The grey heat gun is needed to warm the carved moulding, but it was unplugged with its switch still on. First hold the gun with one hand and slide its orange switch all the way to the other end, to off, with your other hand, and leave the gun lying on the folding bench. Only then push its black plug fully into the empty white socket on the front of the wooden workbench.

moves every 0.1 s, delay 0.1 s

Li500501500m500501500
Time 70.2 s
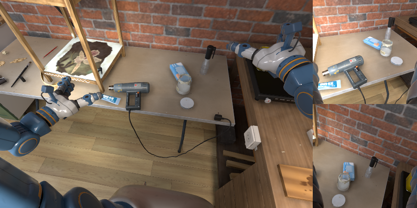C553 R570565354483507598597482518115t500428616i515570617m485570617e574520235 L437607347551507586586491450115t500572616i515429617m485429617e417530275

R494504504498500501500t500505500i500494500m500494500 L501502505497499500500t500495500i500506500m500506500
R484511511496501503500t500511500i500488500m500488500 L504505512493497501500t500488500i500512500m500512500
R473519520493502504500t500511500 L507508521489496502500t500488500i500512500m500512500
R464526526490503506500t500510499i500490499m500490499 L509511529485495502500t500489499i500511499m500511499
R458529529489503507500t500510499i500490499m500490499 L510513533482494503500t500490499i500511499m500511499
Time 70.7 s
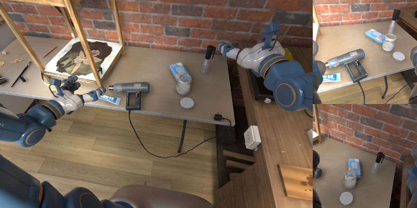C553 R561571361484514598598489517099t500438617i515560618m485560618e575521241 L439610354546519587589486456098t500561616i515441618m485441618e419529275

R457530530488503507500t500511500i500489500m500489500 L510513533481493503500t500489500i500511500m500511500
R458530529488503507500t500511500i500488500m500488500 L511512532481493503500t500488500i500512500m500512500
R458530529489504507500t500512500i500488500m500488500 L511512532482493503500t500488500i500512500m500512500
R458530529489504507500t500503500i500498500m500498500 L510513533482493503500t500488500i500512500m500512500
R458529529488503506500t500513498i500490499m500490499 L510513533481493502500t500499500i500501500m500501500
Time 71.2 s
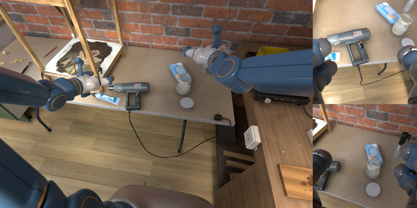C553 R537588378487533593599506512070t500453616i515545617m485545617e573526267 L445617373534551579594478473068t500546616i515456617m485456617e423529281

R465524524490502505500t500503500i500496500m500496500 L509510527484494502500t500491499i500507499m500507499
R475517517493502504500t500508499i500493499m500493499 L507508518489496502500t500497500i500503500m500503500
R483512511495502504500t500516496i500485497m500485497 L506507512492497502500t500495500i500505500m500505500e483516511
R484510510496502503500t500499500i500501500m500501500 L503504513493497502500t500492498i500507499m500507499e473522508
R483512512496501503500t500496501i500503501m500503501 L501503514493497501500t500499500i500501500m500501500e474524509
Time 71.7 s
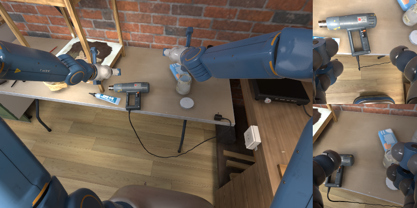C553 R522599389487546588599516506047t500465614i515535616m485535616e561531284 L450623385526570567596477487054t500539616i515463617m485463617e421535290

R474518518493502504500 L504506521491496502500e481528519
R467525525490503506500 L509510528486495502500t500502501i500499501m500499501e492533533
R465525525490503506500 L509510525486495501500
R471520520492502504500e453515514 L506507516490497501500
R475514515495502504500e469517513 L504503509494498501500
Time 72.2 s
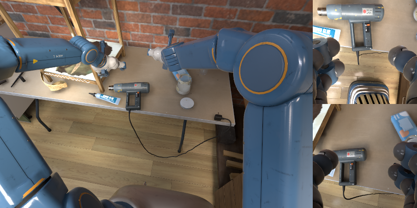C553 R506611400486558580597525499059t500458616i515540618m485540618e544539294 L453627397519583552598478500052t500538616i515464618m485464618e414551302

R475514516495502504500e493526522 L504502506496498501500
R469522523491502505500 L502502504
R464527528489503506500 L501501503499500501500
R468524523491502506500
R476516515494501504500
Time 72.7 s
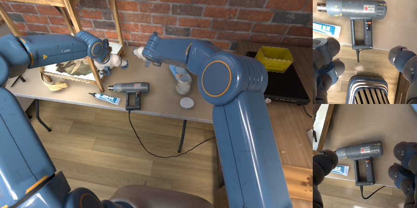C553 R489623412483569571594533490059t500458616i515540618m485540618e536558309 L454628400516586548598480503052t500538616i515464618m485464618e416555307

R489507507497501502500
R497502501
hold
hold
hold
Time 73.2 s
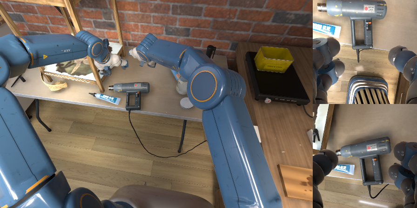C553 R484626415482571568593535488059t500458616i515540618m485540618e533569314 L454628400516586548598480503052t500538616i515464618m485464618e416555308

hold
hold
R500499499 L500499499
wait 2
R500499500
R500500500 L500501499
R500505500e500505500 L500505499e499505500
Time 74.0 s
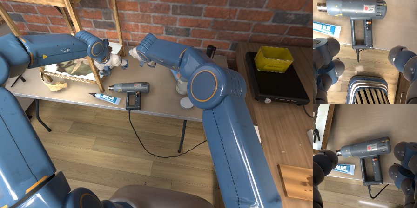C553 R484626415482571568593535488059t500458616i515540618m485540618e533569314 L454628400516586548598480503052t500538616i515464618m485464618e416554307

R500510499e500510500 L500510500e499511500
R500515499e500515499 L500515500e500516500
R500519500e500519500 L500519500e500519500
R500523500e499521500 L500522499e500521501
R500523500e499521500 L500523499e500521501
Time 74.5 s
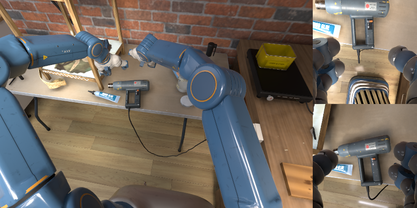C553 R484626415482571568593535488059t500458616i515540618m485540618e533569314 L454629400516586548598480503052t500538616i515464618m485464618e416555308

R499521499e500520500 L500521500e500520500
R500519499e501519500 L500519500e500519500
R501519499e500519500 L500519499e500519500
R500518500e500519500 L500518499e500519499
R500518500e500519500 L500519500e500519500
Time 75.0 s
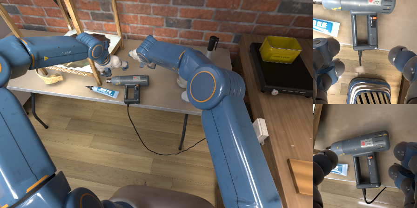C553 R484628415482571568593535488059t500458616i515540618m485540618e533570314 L454630400516586548598480503052t500538616i515464618m485464618e416555308

R500518499e500518500 L500518500e500519500
R500518499e500518500 L500518499e500519499
R500519500e500520500 L500519499e500519499
R500519500e500520500 L500519500e500520500
R500519500e500519500 L500519500e500520500
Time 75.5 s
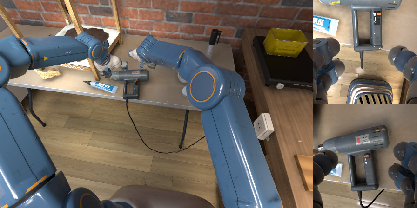C553 R484628415482571568593535488059t500458616i515540618m485540618e533570314 L454630400516586548598480503052t500538616i515464618m485464618e416555308

R500518499e500518500 L500518499e500519499
R500518499e501519500 L500518499e500519499
R500518500e501520500 L500518500e500519500
R500519500e500519500 L500518500e500519500
R500519499e500518500 L500519500e500519500
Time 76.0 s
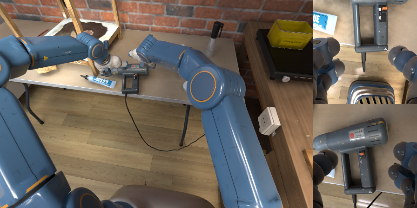C553 R484627415482571568593535488059t500458616i515540618m485540618e533570314 L454629400516586548598480503051t500538616i515464618m485464618e416555308

R500518499e500518500 L500519499e500519500
R500518500e500519500 L500518499e500519500
R500518500e500519500 L500517500e500518499
R500516500e500518499 L500516500e500518499
R500512499e501516499 L500513500e500517498
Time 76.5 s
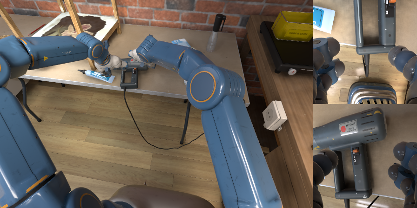C553 R484628415482571568593535488059t500458616i515540618m485540618e533570314 L454630400516586548598480503051t500538616i515464618m485464618e416555308

R500507499e501511499 L500508499e500511498
R500503500
hold
hold
hold
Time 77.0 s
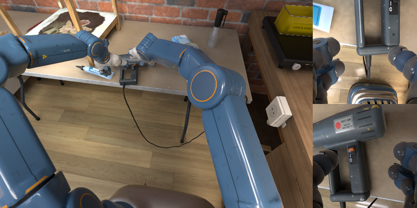C553 R484626415482571568593535488059t500458616i515540618m485540618e533569314 L454628400516586548598480503051t500538616i515464618m485464618e416554307

hold
R499502501501500500500 L500507502499500499500t500497500i500504500m500504500
R499504503 L500514505t500495500i500506500m500506500
R498507505501500500500 L501521508498500498500t500495500
R498509506502499500500 L502525509497500498500t500495500i500506500m500506500
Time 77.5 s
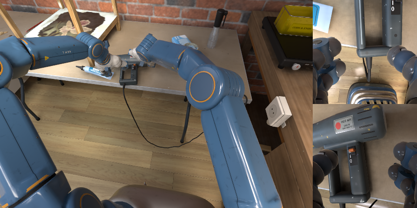C553 R484627416482570569593535488059t500458616i515540618m485540618e532570314 L454631401517587547598479503047t500536616i515466618m485466618e416557309

R498509507 L502525509t500495500i500506500m500506500
R499509507501500500500 L502523508499500499500t500495500i500506500m500506500
R498508507502500500500 L502520507t500495500i500506500m500506500
R497508507502499500500 L502517506t500495500i500506500m500506500
R497508507502499500500 L502513505500500500500t500495500i500506500m500506500
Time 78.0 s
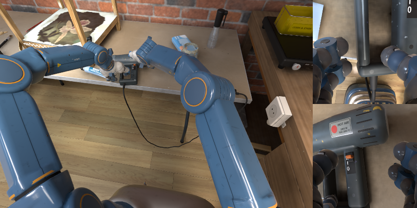C553 R483632420482568571593535490059t500458616i515540618m485540618e530577316 L455644406519588544597476504033t500529616i515474618m485474618e416568316

R499508507502500500500 L502510503t500495500i500506500m500506500
R498509507502500500500 L501505501t500495500i500507499m500507499
R498509507502499500500 L500501500t500495500i500507499m500507499
R499507505 Lt500494500i500506499m500502499
R499505503501500500500 Lt500494500i500506500
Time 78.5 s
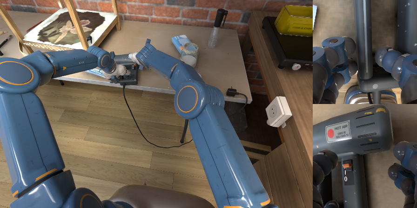C553 R482637424481566572593536492059t500458616i515540618m485540618e527586317 L456649408519588544597476504019t500522616i515482618m485481618e417571318

R499502502 Lt500497500i500506503
R500500501 Lt500495497i500507500m500505498
Lt500485490i500512491m500514493
Lt500477482i500520481m500521487
R500500500 Lt500475479i500522479m500521486
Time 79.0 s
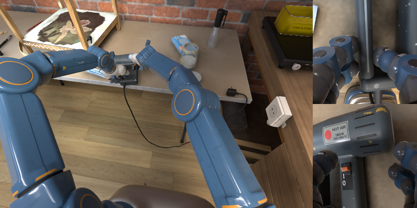C553 R482638425481566573593536493059t500458616i515540618m485540618e526588317 L456649408519588544597477504012t500519616i515485620m485483617e417571318

R501504501 Lt500475480
R501509502 Lt500476481i499522483
R501511503
R501510503
R500508501
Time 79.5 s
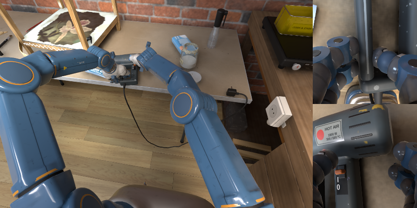C553 R482642426481566573593536493059t500458616i515540618m485540618e525593317 L456649408519588543597477504010t500518615i515486617m485484616e418571318

R500506500
R500502497
R500501493
R500501491
R500502489
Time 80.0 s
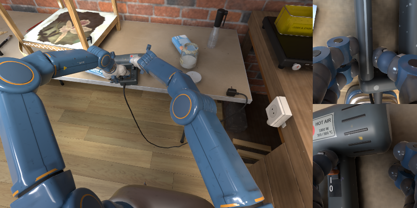C553 R482645426481565573593536493060t500458616i515540618m485540618e526593318 L456649408519588543597477504010t500518615i515486617m485484616e418571318

R501502489
R501501490
R501501493
R500500496
R499497499t500501499
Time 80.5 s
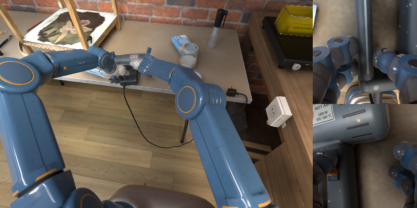C553 R483645421481565573593536492061t500457616i515540618m485540618e528584317 L456649408519588543597477504010t500518615i515486617m485484616e418571318

R499492500t500502499
R499483499
R499475497 Li499522482m500520487
R499474496t500500501
R499478497
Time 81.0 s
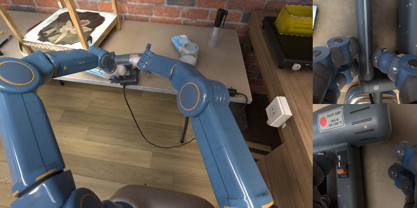C553 R482639420481566573593536493059t500459615i515540618m485540618e529579316 L456649408519588543597477504010t500518615i515486617m485484616e418571318

R499488497
hold
R501499500
hold
R502499499 Lt500481487i499518487m500516491
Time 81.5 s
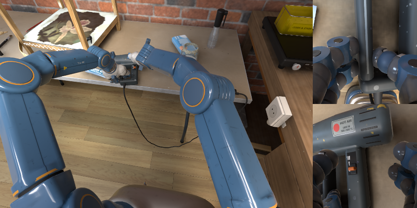C553 R482633419481566573593536493059t500458616i515540618m485540618e530576315 L456649408519588543597477504010t500518615i515486617m485484616e418571318

R510496494498500499500 Lt500493496i500507496m500506497
R522491488495500498500 Lt500501500i500499500m500499500
R533487483493499498500e529473494 Lt500501500i500499500
R541485479491499498500e535471491 L500498499t500501500i500498500m500498500
R544484477489500497500 L499494498t500502499i500498499m500498499
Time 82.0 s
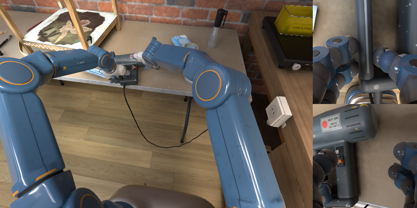C553 R491630415482570569594533491059t500458616i515540618m485540618e538568314 L456649408519588543597477504014t500520616i515484618m485482617e418571318

R544483476489500497500 L499488496t500505499i500493499m500494499
R545484477489499497500 L497482493t500511499i500488499m500489500
R546486478489499497500 L497477491t500510500i500489500m500491501
R547489478489500497500 L499469489t500506500
R547491479489500497500 L503462486t500502501
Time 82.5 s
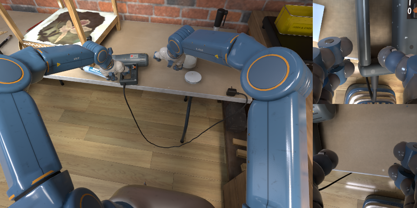C553 R516621403486583553596525486059t500458616i515540618m485540618e558556307 L455641405519588544597476504030t500528615i515476617m485475617e416566315

R548494481489499497500 L511460483501501498500
R550497483488499497500 L520463482502502496500
R550501485488500497500 L533474483504503493500
R550504486489500497500e517503496 L545487485505504490500
R550508488489500497500e515507498 L550496486506505488500
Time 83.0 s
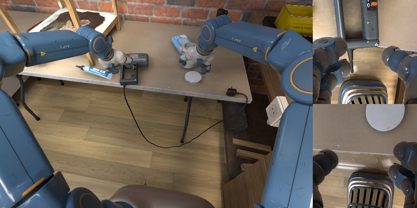C553 R543619393491593535597516482059t500458616i515540618m485540618e573554302 L464622396526585547596470501036t500530616i515472617m485472617e415553306

R550510489489500497500e513511502 L552500487507505488500
R550513490488499497500 L553502488508505488500
R548513491489499497500 L552503488508504487500
R540512493491500497500 L544503490506504489500
R532509494493500498500 L536502490504504492500
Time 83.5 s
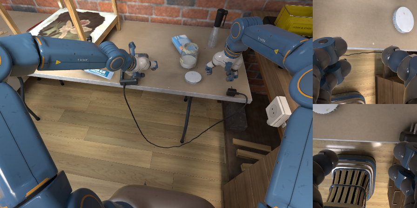C553 R571625387496599514598507481059t500458616i515540618m485540618e580561303 L493622389548569554586450487036t500530616i515472617m485472617e423548307

R528508495494500498500 L531501491504503492500e547477500
R529509495494500498500 L530499492505503492500e543483500
R528508495494500498500 L527500494505502493500
R519505496496500498500 L519501496503501496500
R508502498 L508500498
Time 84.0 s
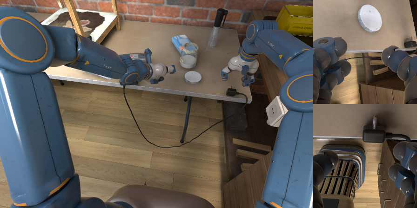C553 R588630384499600502598501480059t500458616i515540618m485540618e582570306 L511623385561556556576439477036t500530616i515472617m485472617e444540308

L501499499
hold
hold
hold
R499507500t500504500i500496500m500496500
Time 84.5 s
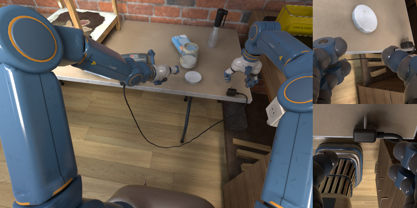C553 R590630383500600500598500480059t500458616i515540618m485540618e582571306 L513623384562555556576439477036t500530616i515472617m485472617e446539309

R499516501500499500500t500504499i500497499m500497499
R500524501499498500500t500512497i500491498m500491498
R500527501500498500500t500502500i500499500m500499500
R500524501t500508498i500493499m500493499
R500519500t500497501i500501501m500501501
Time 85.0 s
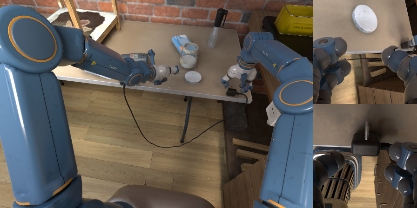C553 R590641384500600500598500483047t500465615i515535617m485535617e583575308 L513623384562555556576439477036t500530616i515472617m485472617e446539309

R500515499
R500511500
R500505500
hold
hold
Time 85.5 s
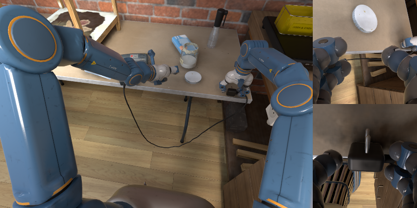C553 R590648384500600500598500483050t500463616i515535617m485535617e584579308 L513623384562555556576439477036t500530616i515472617m485472617e446539309

R500498499t500503500i500497500m500497500 L505500500501501499500t500503500i500497500m500497500
R501498499t500509500i500491500m500491500 L510501500502501497500t500508500i500491500m500491500
R501499499t500503499i500497499m500497499 L515502499502501496500t500512500i500488500m500488500
Rt500512496i500490497m500490497 L519503499502502496500
Rt500503500i500496500m500496500 L519503500503502496500t500506500
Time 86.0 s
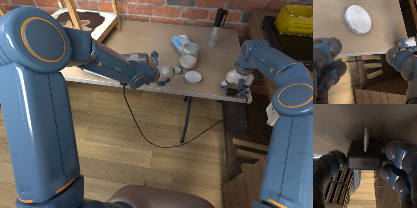C553 R590647384500600500598500483040t500468616i515531617m485531617e584578308 L518623384565551556572436474051t500538616i515464617m485464617e449540310

R500498500i500499501 L519502500503502496500
R500490502t500503500i500497500m500499500 L520501500503502496500
R500481505500500501500t500514494i500488496m500490496 L520503500503502495500
R499474507501504503500t500522487i500480490m500483491 L519503500503501495500
R498472509503508506500i499481490 L519502500503501496500
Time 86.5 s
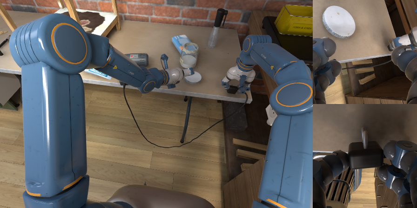C553 R590642385499600500598501482031t500473615i517529618m484525616e583578309 L529625385571542556566432468059t500542616i515460617m485460617e455544315

R497479507504512509500t500517491i496479490m500489495 L520502499503502496500
R496489505504514512500t500512495i493478491m500497500 L519503499502502495500
R496495505505515512500t500509496i491478491m500501502 L519503500502502495500
R495495504506515512500t500508497i491482493m500503503 L520502500503502496500
R495494503506515512500t500507497i491483494m500504502e522497487 L520502499503502496500
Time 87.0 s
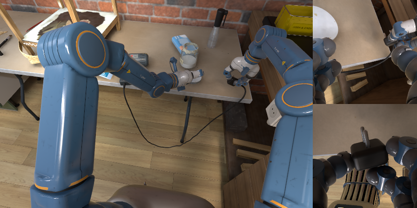C553 R588634389481598511588522459022t500478613i520531618m484513611e585578307 L540627385576533556558428462060t500542616i515460617m485460617e462550319

R495495504505515512500t500505498i491485494m500504502e521502487 L519502499503501495500
R495495505505515512500t500505498i492486495m500504502e520502487 L519503500503501495500
R494495504505515513500t500504498i493487495m500504502e520501485 L520502500503502496500
R495495503505515513500i494486495m501503501e519500484 L520502499502502496500
R495495503505515512500t500505498e519502485 L519502499502502496500
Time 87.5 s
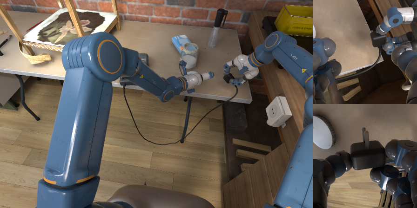C553 R585632392464589529565546439027t500475614i517531618m484518614e596578300 L551629385581523554551426456060t500542616i515460617m485460617e468556323

R495495504506515512500t500506498i495485495m501500500e519502484 L519502500503501495500
R495495504506515512500e518503484 L519502500503501495500
R495495503504512510500e514505487 L515502499502501496500
R496497502503509507500e510504491 L511501499502501498500
R498498501502505504500i494487495 L506501500501501499500
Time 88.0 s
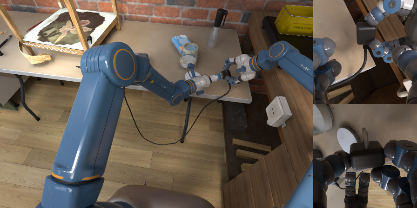C553 R582630394457577546536562431027t500474615i517530618m484518614e605579292 L561630385583515553544424452060t500542616i515460617m485460617e474563326

Ri494488495
Ri494489496m502501501
Rt500506498 L499499499
hold
Ri494489496
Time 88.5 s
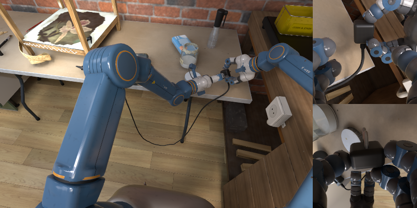C553 R582629394456576549533564430028t500474615i516530618m484518614e606579291 L562630385584514553543424451060t500542616i515460617m485460617e475565326

hold
Rt500505498i494490497
Rm502502501
hold
hold
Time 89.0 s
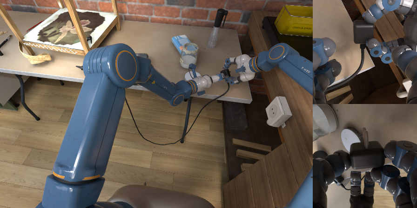C553 R582630394456576548533564430028t500474616i516530618m484518614e606580291 L562630385584514553543424451060t500542616i515460617m485460617e475565326

Rt500504499i494491497 L505500502502498502500t500498500i500502500m500502500
L511501504503495504500t500496499
Ri495491497 L517502506504493505500t500498500
Rm502502501 L520502508505492506500t500496499i500503500m500503500
Rt500503498i496492497 L518502509504493505500t500501500i500501500m500501500
